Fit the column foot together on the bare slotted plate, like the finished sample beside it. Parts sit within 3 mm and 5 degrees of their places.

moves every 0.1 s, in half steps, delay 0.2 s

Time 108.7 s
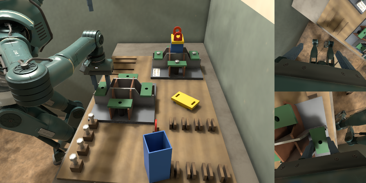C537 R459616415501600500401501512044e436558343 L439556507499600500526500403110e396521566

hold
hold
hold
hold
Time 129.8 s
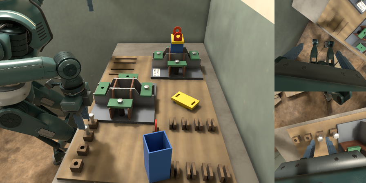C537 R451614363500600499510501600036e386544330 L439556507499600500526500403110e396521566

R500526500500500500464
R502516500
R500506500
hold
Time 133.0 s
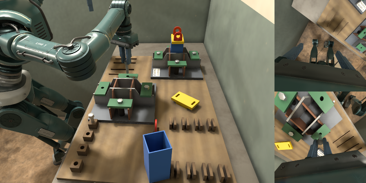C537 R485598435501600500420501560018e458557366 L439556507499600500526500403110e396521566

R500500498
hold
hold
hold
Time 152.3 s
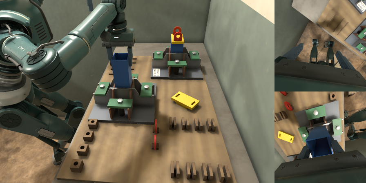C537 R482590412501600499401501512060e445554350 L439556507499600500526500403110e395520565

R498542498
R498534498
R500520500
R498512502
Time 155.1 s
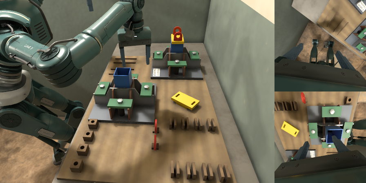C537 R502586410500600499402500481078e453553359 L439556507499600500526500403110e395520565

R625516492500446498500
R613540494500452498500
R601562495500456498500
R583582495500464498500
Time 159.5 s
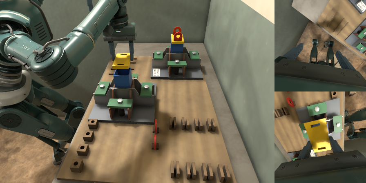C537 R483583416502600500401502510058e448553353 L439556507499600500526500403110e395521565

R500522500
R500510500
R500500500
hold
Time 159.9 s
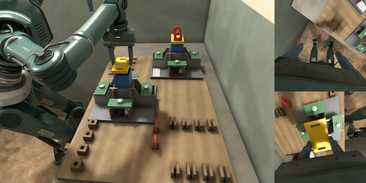C537 R483589416501600500401501511058e447555353 L439556507499600500526500403110e395521565

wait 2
R500496500
R500498502
R498506502
R498514500
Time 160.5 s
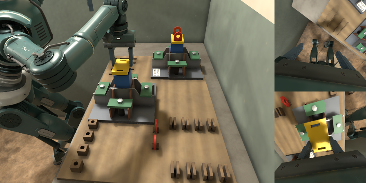C537 R483589416501600500401501511058e447555353 L439556507499600500526500403110e395521565

R498514500
R500510500
R500504500
R500502500
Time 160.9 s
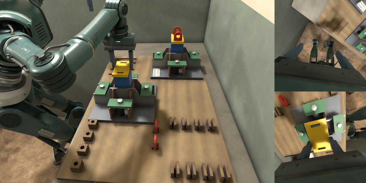C537 R483592416501600500401501511058e447555352 L439556507499600500526500403110e395521565

hold
hold
R500496500
hold
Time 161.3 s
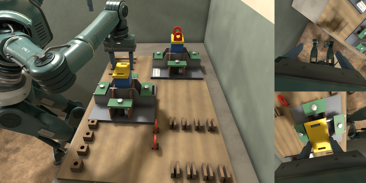C537 R483593416501600500401501511058e447556352 L439556507499600500526500403110e395521565

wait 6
R500500500500500500514
hold
hold
hold
hold
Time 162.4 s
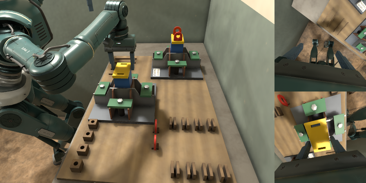C537 R483593416501600500401501512072e447556352 L439556507499600500526500403110e395521565

hold
R502484498
R504468491500500500460
R518462470500500500460
R533470444500500500460
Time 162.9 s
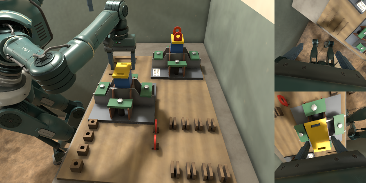C537 R483591416501600500401501511072e447555352 L439556507499600500526500403110e395521565

R548482418500500500463
R558494400
R565500392
R565504392
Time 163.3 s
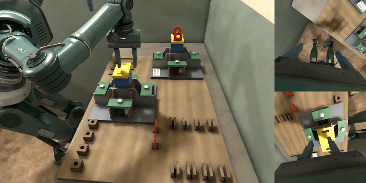C537 R489586405501600500401501511043e444554349 L439556507499600500526500403110e395521565

R565516394
R562534399
R550564418
R537590443
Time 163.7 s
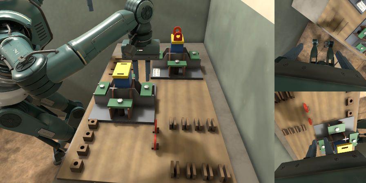C537 R505588379501600500401501512024e440555346 L439556507499600500526500403110e395521565

R520602469
R508598490
R502574500
R500546502
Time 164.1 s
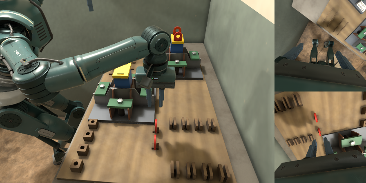C537 R511607368500600499401501511024e439559345 L439556507499600500526500403110e395521565

R500520502
hold
hold
R500510500
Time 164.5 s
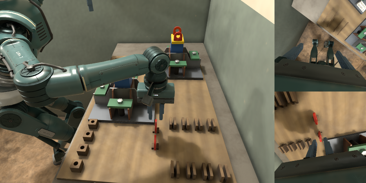C537 R511615368501600499401501511024e439560345 L439556507499600500526500403110e395521565

R500524502
R500544502
R500554502e505504503
R500546500
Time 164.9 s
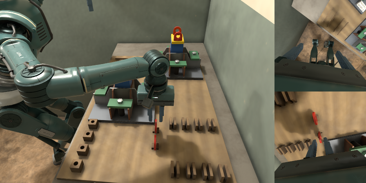C537 R511619368501600499401501511024e439560345 L439556507499600500526500403110e395521565

R502528500
R500514498
hold
hold
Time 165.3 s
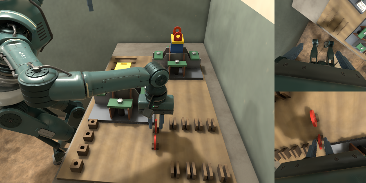C537 R511627368501600499401501511024e440561346 L439556507499600500526500403110e395521565

R500500500500500500476
hold
hold
hold
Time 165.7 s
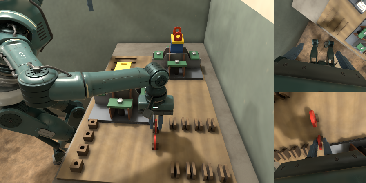C537 R511627368501600499401501511010e440561346 L439556507499600500526500403110e395521565

hold
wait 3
R500484500
R498462502500498500500
R492430512500490500500
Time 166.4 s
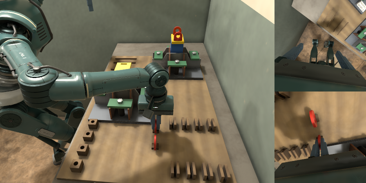C537 R511627368501600499401501511006e440561346 L439556507499600500526500403110e395521565

R485404526500476500500
R469390556500452500500
R454388583498428500500
R446388600498414502500
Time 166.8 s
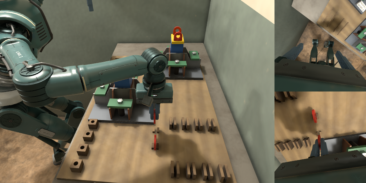C537 R510614371501600499400501503006e438559345 L439556507499600500526500403110e395521565

R443390606500410502500
R441402609500408502500
R441418607500408502500e541478538
R443450606500408502500e539478541
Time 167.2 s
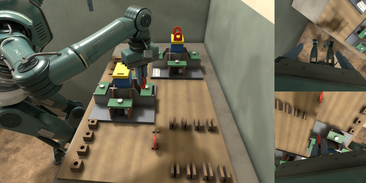C537 R498587394502600500420501440006e443554349 L439556507499600500526500403110e395521565

R446482601500412502500e535476540
R456498583500430502500e527482533
R471500557500452502500e517480521
R484508530500474502500
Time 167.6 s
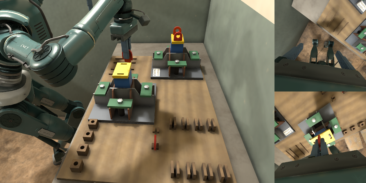C537 R487578413501600500466500406006e449551355 L439556507499600500526500403110e395521566

R496516511
R500526502
R500532500
R500522500
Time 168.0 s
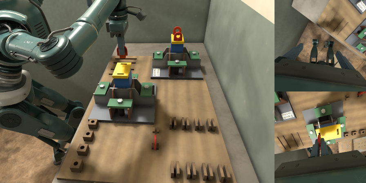C537 R483580421500600500489500401006e451549357 L439556507499600500526500403110e395520565

R500510500
hold
hold
hold
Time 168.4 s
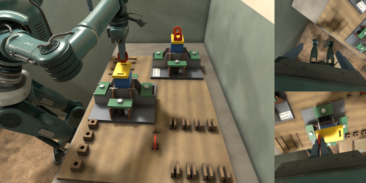C537 R483584421500600500489500401006e451550357 L439556507499600500526500403110e395520565

R500502502
R500506502
R500512502
R500516500
R500516500
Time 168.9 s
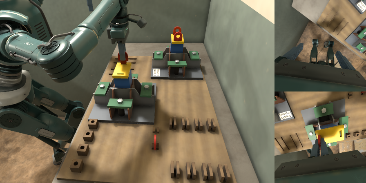C537 R483585422500600500489500401006e451551357 L439556507499600500526500403110e395520565

R500514500
R500510500
hold
R500504500
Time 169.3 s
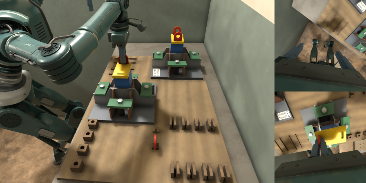C537 R483589422500600500489500401006e451552356 L439556507499600500526500403110e395520565

hold
hold
R500500500
hold
hold
hold
R500500500500500500514
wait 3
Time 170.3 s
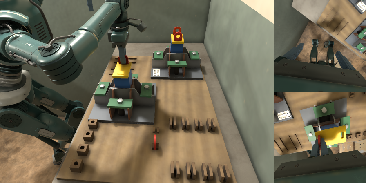C537 R483589422500600500489500401012e451552356 L439556507499600500526500403110e395520565

hold
hold
R500484500
R500464498
R502442491500506500500
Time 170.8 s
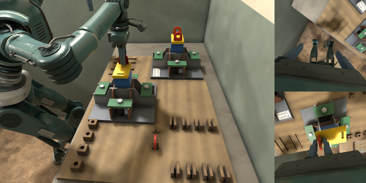C537 R483589422500600500489500401020e451552356 L439556507499600500526500403110e395520565

R507432476500514500504e495474497
R519450447500534500500e482480481
R531478416498554500500e468494466
R539496394498568500500
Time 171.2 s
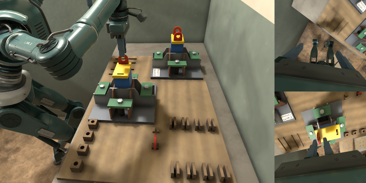C537 R484578420500600500484500401024e451548357 L439556507499600500526500403110e395520565

R543500383500574498500
R544500380500576498500
R544504378500576500500
R546516380500578500500
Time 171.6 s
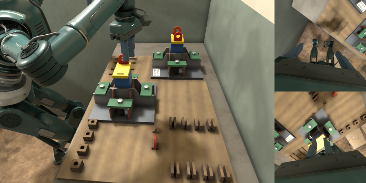C537 R493575395500600500435500424024e441549347 L439556507499600500526500403110e395520566

R546534380498578498500
R546564382498576498500
R544590388500572498500
R536602409500558498500
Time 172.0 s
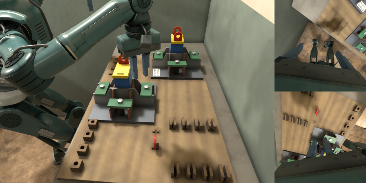C537 R502580369500600499404500471024e436551343 L439556507499600500526500403110e395520566

R527604437498542498500
R516602468498522498500
R508598490500508498500
R502574500
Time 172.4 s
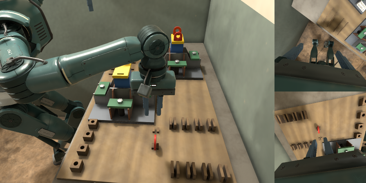C537 R508601351500600499401500510024e434555342 L439556507499600500526500403110e395520566

R500546502
R500520502
hold
R500500500
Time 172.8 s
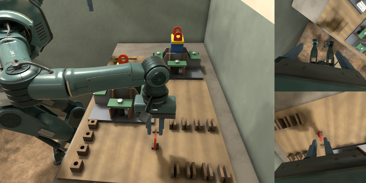C537 R509615350501600499401501512024e434557342 L439556507499600500526500403110e395520566

hold
R500502500
R500510502
R502524502
R502542500
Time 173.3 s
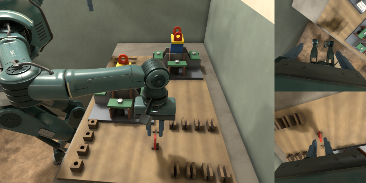C537 R509616350501600499401501511024e434557342 L439556507499600500526500403110e395520565

R502554500
R500546500
R500530502
R500514502
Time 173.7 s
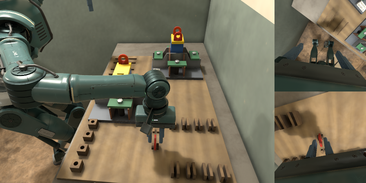C537 R509625350501600499401501511024e435558342 L439556507499600500526500403110e395520565

R500504500
hold
R500500500500500500476
hold
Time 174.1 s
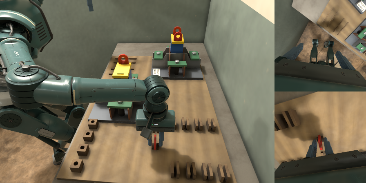C537 R509627350501600499401501511024e435559343 L439556507499600500526500403110e395520565

hold
hold
hold
hold
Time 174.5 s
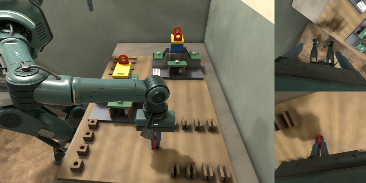C537 R509627351501600499401501511006e435559343 L439556507499600500526500403110e395520565

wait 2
R500484500
R498464502500502500500
R494430511500510500500
R485404526500522500500
R468388554500548500500
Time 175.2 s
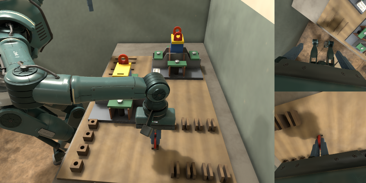C537 R509624351501600499401501512006e435558342 L439556507499600500526500403110e395520565

R453388579500572500500
R445388596500586500500
R442390602502590502500e507482505
R442402602502590502500e517482513
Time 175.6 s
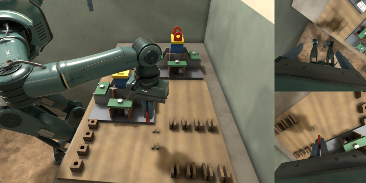C537 R502599364502600499414502551006e431554340 L439556507499600500526500403110e395520565

R442420602502588502500e524484517
R444452600500590500500e527488521
R446480600500588500500e527490519
R454496583502572502500
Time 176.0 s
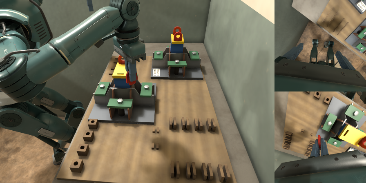C537 R490579386502600499463501593006e435551343 L439556507499600500526500403110e395520566

R468500560502552502500
R483508534502528502500
R495516513500510502500
R498526502
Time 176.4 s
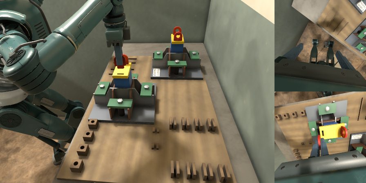C537 R482578402502600499510501600006e439550346 L439556507499600500526500403110e395520565

R500530500
R500522500
R500510502
R500504500
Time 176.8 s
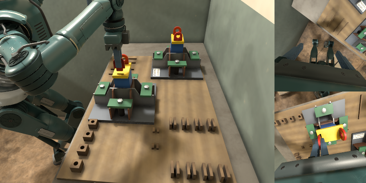C537 R481583402501600499511501599006e439551345 L439556507499600500526500403110e395520565

R500502500
hold
hold
R500502500
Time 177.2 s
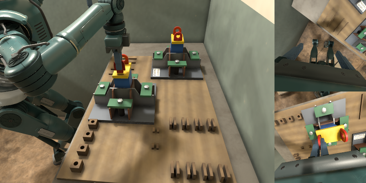C537 R481584403501600499511501599006e438551345 L439556507499600500526500403110e395520566

R500504502
R500510502
R500516500
R500516498
R500514500
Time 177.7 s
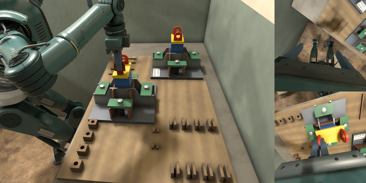C537 R481586403501600499511501599006e438552345 L439556507499600500526500403110e395520566

R500510500
hold
hold
R500504500500500500514
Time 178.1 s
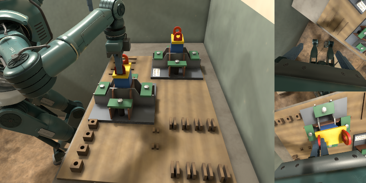C537 R481589403501600499511501599006e438552344 L439556507499600500526500403110e395520566

hold
hold
hold
hold
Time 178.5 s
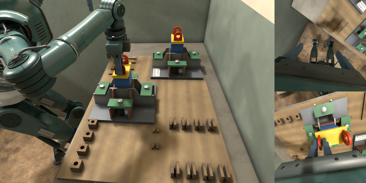C537 R481589403501600499511501599020e438552344 L439556507499600500526500403110e395520566

hold
hold
hold
hold
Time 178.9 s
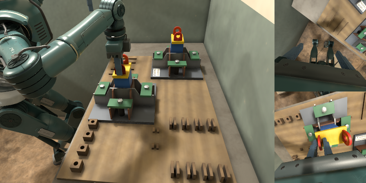C537 R481589403501600499511501599020e438552344 L439556507499600500526500403110e395520566

R511482496
R529468490500500500520
R559466479
R587476467
R598486459
